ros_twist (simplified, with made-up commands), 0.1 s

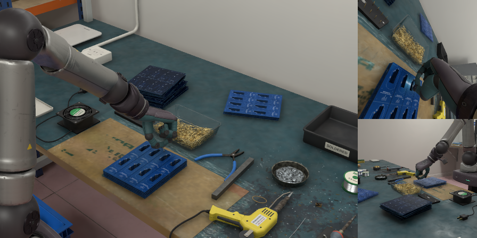R 530 28 42, -5 -35 -93, 99 -11 -1, 0, tips 17 40 107, 19 51 108, 6 45 63, -10 42 56, -22 42 51. Base. Camera -263 -746 821, 63 57 -53, 67 -74 -1

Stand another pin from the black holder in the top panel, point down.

twist: {linear: {x: -0.004, y: -0.008, z: -0.007}, angular: {x: -0.04, y: 0.02, z: 0.01}}
gripper: {position: 0.000}
thumb: {thumb_x: 0.000, thumb_y: 0.000, thumb_z: 0.000}
index: {index_x: 0.000, index_y: 0.000, index_z: 0.000}
middle: {middle_x: 0.000, middle_y: 0.000, middle_z: 0.000}
ring: {ring_x: 0.000, ring_y: 0.000, ring_z: 0.000}
little: {little_x: 0.000, little_y: 0.000, little_z: 0.000}
cmd_vel: {linear: {x: 0.000, y: 0.000}, angular: {z: 0.00}}
